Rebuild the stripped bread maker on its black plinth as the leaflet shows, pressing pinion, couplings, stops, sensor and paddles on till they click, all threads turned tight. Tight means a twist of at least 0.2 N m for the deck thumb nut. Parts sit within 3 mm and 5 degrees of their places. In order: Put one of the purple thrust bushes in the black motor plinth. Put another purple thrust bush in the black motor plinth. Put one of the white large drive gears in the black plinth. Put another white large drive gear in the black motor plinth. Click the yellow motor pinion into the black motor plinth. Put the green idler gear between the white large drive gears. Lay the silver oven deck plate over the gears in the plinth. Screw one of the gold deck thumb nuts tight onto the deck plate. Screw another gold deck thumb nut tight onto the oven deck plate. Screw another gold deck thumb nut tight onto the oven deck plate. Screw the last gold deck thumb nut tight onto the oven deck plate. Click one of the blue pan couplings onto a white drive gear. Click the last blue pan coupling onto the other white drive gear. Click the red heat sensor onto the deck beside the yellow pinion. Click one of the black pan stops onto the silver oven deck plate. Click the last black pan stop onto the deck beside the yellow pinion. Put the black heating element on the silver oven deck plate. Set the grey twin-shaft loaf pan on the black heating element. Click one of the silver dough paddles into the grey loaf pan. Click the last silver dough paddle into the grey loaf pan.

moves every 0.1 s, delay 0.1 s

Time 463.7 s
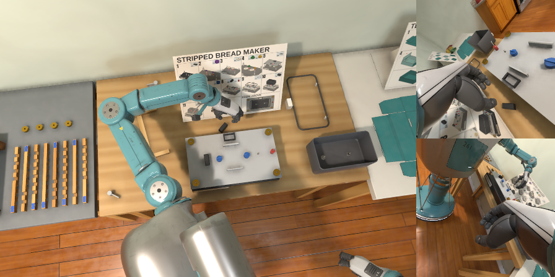C572 R610760229500600500426500567027t515526624i524568626m507567625e595722157 L514759359500600500400500509035t515478624i524428625m506428625e422723347

hold
hold
L500503500500503500500t500499500
L499506501500506500500t501491499i500503500m500504499
L499510502500510500500t500498500i500501500m500502500
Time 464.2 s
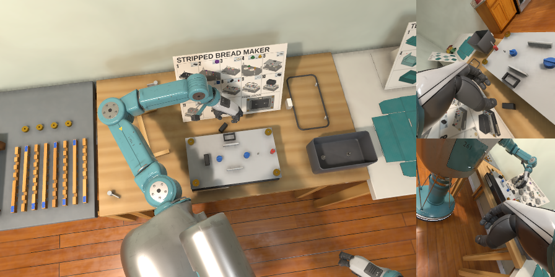C572 R610760229500600500426500567027t515526624i524568626m507567625e595722157 L514760359500600500401500512034t515478624i524429625m506429625e422723347

L498514502500514500500t500493499i500503500m500503500
L498517502500517500500t500502500i500501500m500500501
L498518502500518500500
L498518502500518500500
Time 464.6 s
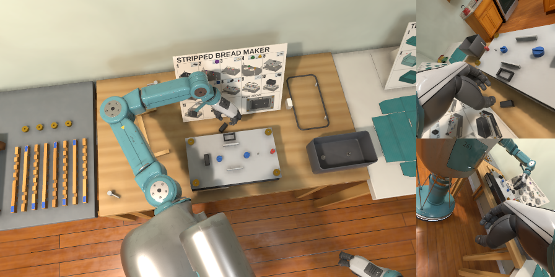C572 R610760229500600500426500567027t515526624i524568626m507567625e595722157 L513766360500600500405500532027t515473624i524431625m506431625e424723349

L497519502500518500500
L497517503500517500500
L498517502500515500500
L499516501500511500500
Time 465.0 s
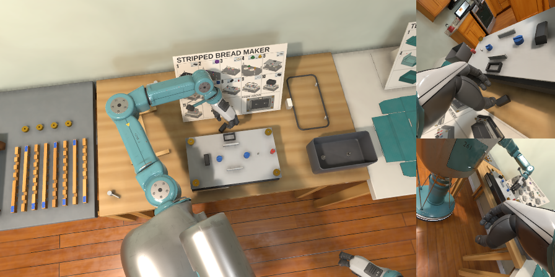C572 R610760229500600500426500567027t515526624i524568626m507567625e595722157 L512774361500600499417501555029t515475624i524431625m506431626e429723351

L499514501500506500500
L499509501
hold
hold
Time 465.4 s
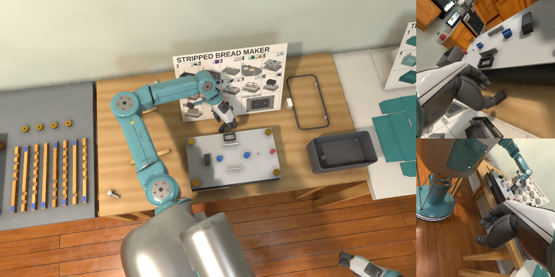C572 R610760229500600500426500567027t515526624i524568626m507567625e595722157 L512779361500600499421501562029t515475624i524431625m506431626e430724352

hold
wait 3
L501507500501501500500
L501516501501502500500
L501522501
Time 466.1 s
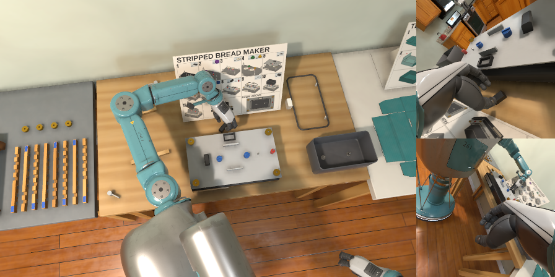C572 R610760229500600500426500567027t515526624i524568626m507567625e595722157 L512781361500600500422500562029t515475624i524431625m506431626e431724352

L500523501
L500518500
L500512500
L500505500500500501500
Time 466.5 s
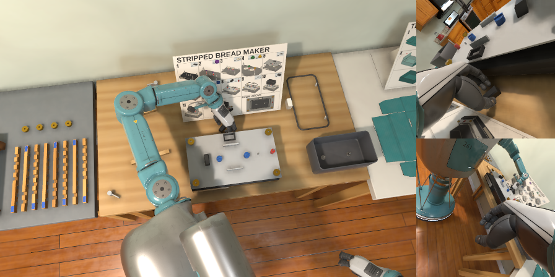C572 R610760229500600500426500567027t515526624i524568626m507567625e595722157 L512789361500600500422500563029t515475624i524431625m506431626e432724353

L500501500
hold
hold
Lt500497500i500504500m500506499
hold
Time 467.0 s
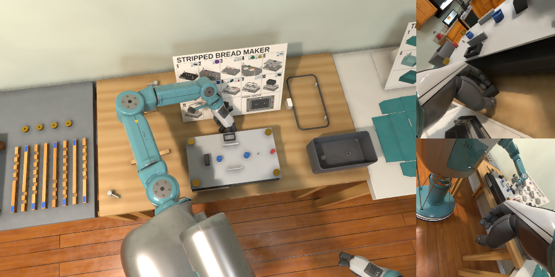C572 R610760229500600500426500567027t515526624i524568626m507567625e595722157 L512790361499600500422499563029t515475624i524431625m506431626e432724353

Lt500497501m500505500
Lt500497500i500504500m500504500
Lt500496500i500504500m500504500
Lt500495500i500504500m500505500
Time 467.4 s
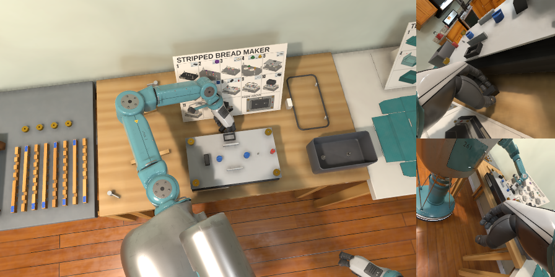C572 R610760229500600500426500567027t515526624i524568626m507567625e595722157 L512790361499600500422499563019t516471624i524436625m506438625e432724353

Li500504500m500505500
Lt499501500i500504500m500499500
Lt500492498i499503499m500503498
Lt501482494i499506497m499507496
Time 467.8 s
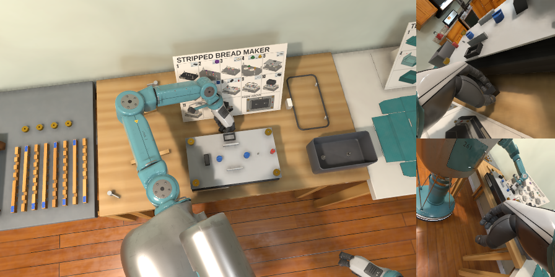C572 R610760229500600500426500567027t515526624i524568626m507567625e595722157 L512790361499600500422499563016t515471625i524440626m506440626e432724353

Lt503475491i498509496m499511495
hold
L500496500i498510497m500512495
L500489500
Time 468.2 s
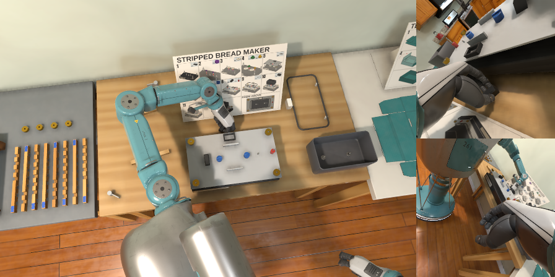C572 R610760229500600500426500567027t515526624i524568626m507567625e595722157 L512790361499600500422499563012t515467624i523439625m506440625e432724353

L500478500t502479492i499511496
L500466500
L501456500
L504451499500499500500
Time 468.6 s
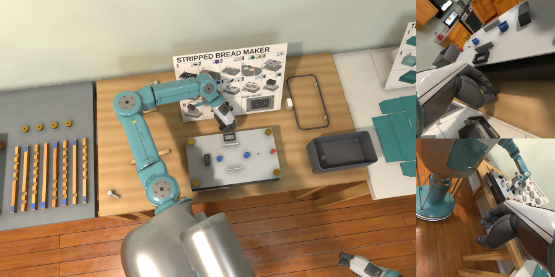C572 R610760229500600500426500567027t515526624i524568626m507567625e595722157 L512778361500600500422499563012t516468624i524440625m507440625e431723352

L513456495500495500500
L526466489500489500500
L535479486500485500500
L540491484500483499500
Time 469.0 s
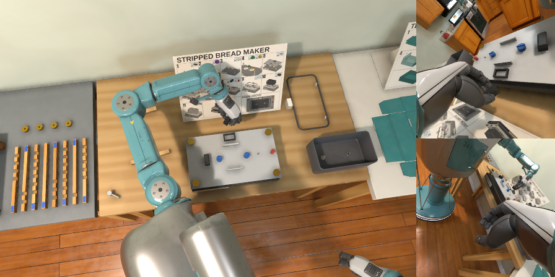C572 R610760229500600500426500567027t515526624i524568626m507567625e595722157 L520762358499600501416499554012t516468624i524440625m507441625e435722354

L539498482500482499500
L536501480500482499500e519496507
L530501476500482499500e517493506
L523500473500482499500
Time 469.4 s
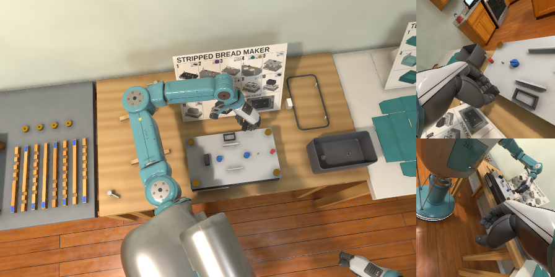C572 R610760229500600500425500567027t515526624i524568626m507567625e595722157 L535761350500600501405499531012t516468624i524440625m507441625e443720357

L516500469499482499500
L512501466499482499500
L509501466500482500500
L507500467500483500500
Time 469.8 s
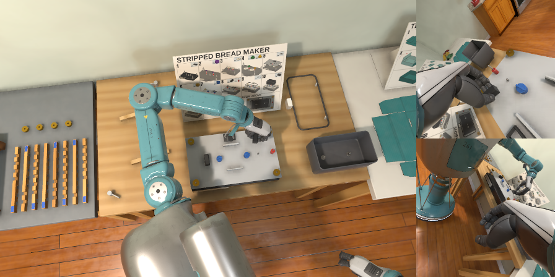C572 R610760229500600500425500567027t515526624i524568626m507567625e595722157 L542761337500600501400500505012t516468624i524440625m507441625e449718358

L506502474499487499500
L504506483499492499500
L501507491499496500500
L500504496500498500500
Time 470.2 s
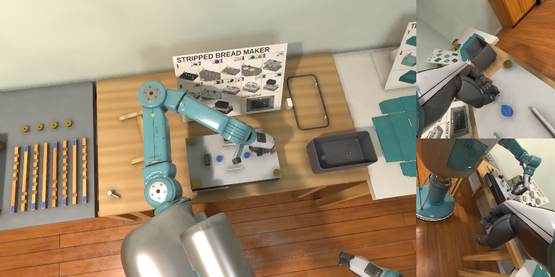C572 R610760229500600500426500567027t515526624i524568626m507567625e595722157 L544762327501600500401501489012t516468624i524440625m507441625e455718359

hold
hold
hold
hold
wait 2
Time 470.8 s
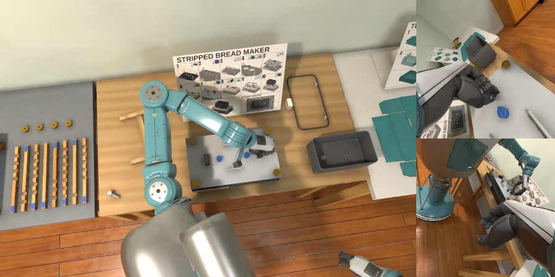C572 R610760229500600500426500567027t515526624i524568626m507567625e595722157 L544763327501600500401501488012t516468624i524440625m507441625e455718359

L500501501
L501502502500502501500
L501504502
L500505501
L500505500
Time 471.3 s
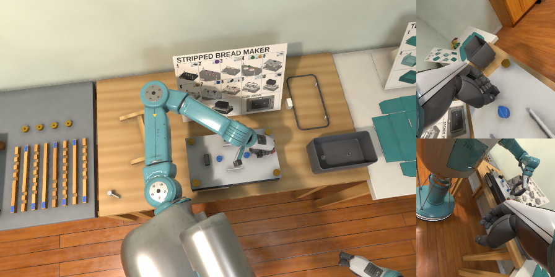C572 R610760229500600500426500567027t515526624i524568626m507567625e595722157 L544765327500600500401500489012t516468624i524440625m507441625e455718359

L500505500
L500505500
L500506500
L500505500
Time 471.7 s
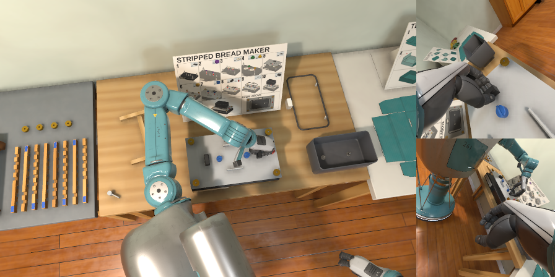C572 R610760229500600500426500567027t515526624i524568626m507567625e595722157 L544767327500600500401500490012t516468624i524440625m507441625e455719359

Lt503478492i498510497
hold
hold
L500501500t503472488i497513495m498515493
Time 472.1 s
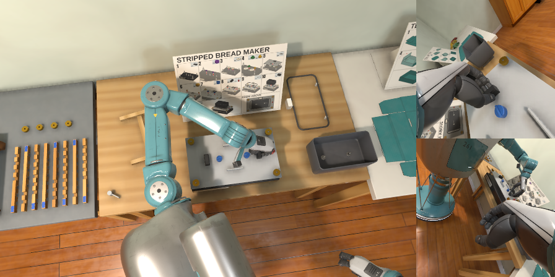C572 R610760229500600500426500567027t515526624i524568626m507567625e595722157 L544767327500600500401500490012t517468624i524440625m507441625e455719359

L499503500t503470487i497514494m498515492
L499504500
L499505501
hold
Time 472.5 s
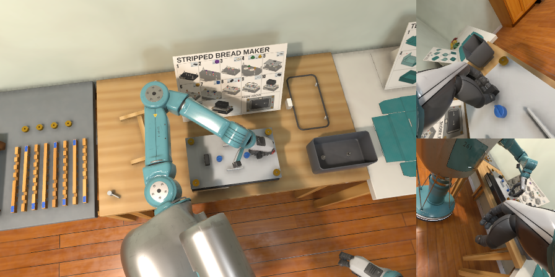C572 R610760229500600500426500567027t515526624i524568626m507567625e595722157 L544768327500600501401500490012t517467624i523440625m506442624e455719359

hold
hold
L500504501500503500500
L500504501500505500500
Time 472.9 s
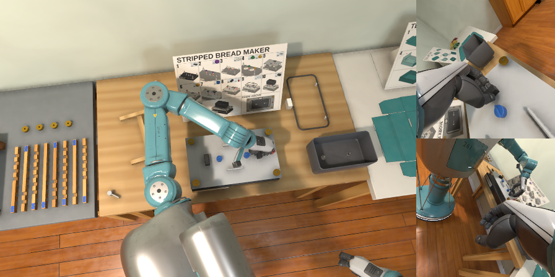C572 R610760229500600500426500567027t515526624i524568626m507567625e595722157 L544768327501600501400501491012t517467624i523440625m506442624e455719359

L500504501500506500500
L500504501500506501500
hold
Lt501471487m500514493
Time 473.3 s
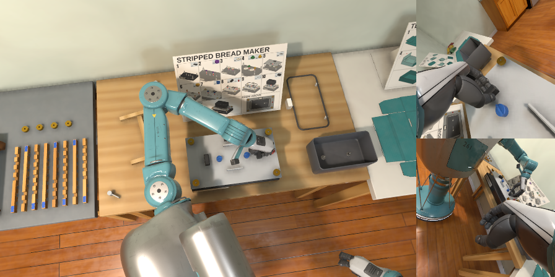C572 R610760229500600500426500567027t515526624i524568626m507567625e595722157 L544768327500600501400500499012t517467624i523439625m506442624e454720359

hold
hold
L499504500
L499504500500501500500
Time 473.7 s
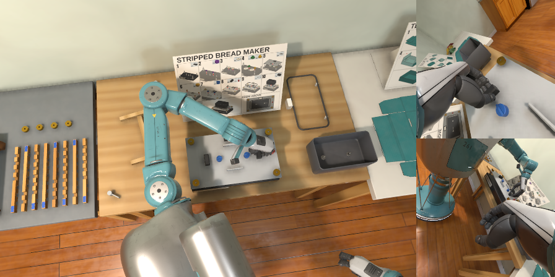C572 R610760229500600500426500567027t515526624i524568626m507567625e595722157 L544768327501600501400501499012t517467624i523440625m508442624e454720359

hold
L499504500500501501500
L499505500
L499508500
